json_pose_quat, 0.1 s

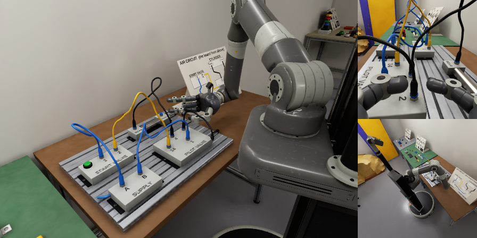R 425 -181 111, 45 88 -12, 89 -46 0, 26, tips 0 -26 158, 30 120 161, 0 23 160, -30 125 157. Base. Camera 118 617 590, 34 -80 -50, -92 -39 -1
{"arm": {"position": [0.425, -0.181, 0.111], "rotation": [0.347, -0.638, -0.390, -0.566], "gripper": 0.026, "thumb": [0.000, -0.026, 0.158], "index": [0.030, 0.120, 0.161], "middle": [0.000, 0.023, 0.160], "ring": [-0.030, 0.125, 0.157]}, "base": [0.000, 0.000, 0.000]}

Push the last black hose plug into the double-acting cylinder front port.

{"arm": {"position": [0.413, -0.204, 0.119], "rotation": [0.338, -0.646, -0.405, -0.551], "index": [0.030, 0.125, 0.157], "middle": [0.000, 0.024, 0.160], "ring": [-0.030, 0.124, 0.157]}}
